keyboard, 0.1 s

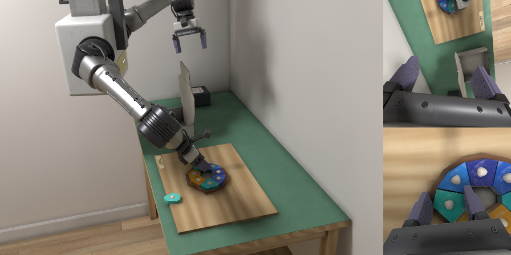R -3 828 1330, 58 79 20, 33 0 -94, 56. L -25 421 1521, 12 96 -25, -96 18 23, 94. Base. Camera 877, -2 45 89, 100 5 0

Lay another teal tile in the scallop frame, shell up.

R> z15
